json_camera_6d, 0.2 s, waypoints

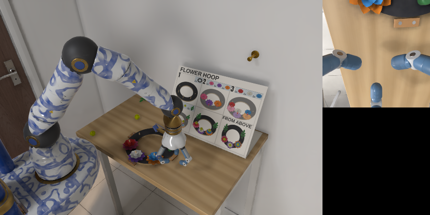R 54 203 973, 7 82 56, 95 -23 21, 46, tips 0 -31 132, 27 16 133, -27 16 132. Base. Camera 777, -8 -83 -56
{"arm": {"position": [0.054, 0.203, 0.973], "rotation": [-0.303, -0.520, 0.798, 0.950, -0.230, 0.211], "gripper": 0.046, "thumb": [0.000, -0.031, 0.132], "index": [0.027, 0.016, 0.133], "middle": [-0.027, 0.016, 0.132]}, "base": [0.000, 0.000, 0.000]}

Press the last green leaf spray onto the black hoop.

{"arm": {"position": [0.044, 0.178, 1.012], "rotation": [-0.303, -0.516, 0.801, 0.950, -0.234, 0.209], "gripper": 0.046, "thumb": [0.000, -0.031, 0.132], "index": [0.027, 0.015, 0.132], "middle": [-0.026, 0.015, 0.132]}, "base": [0.000, 0.000, 0.000]}
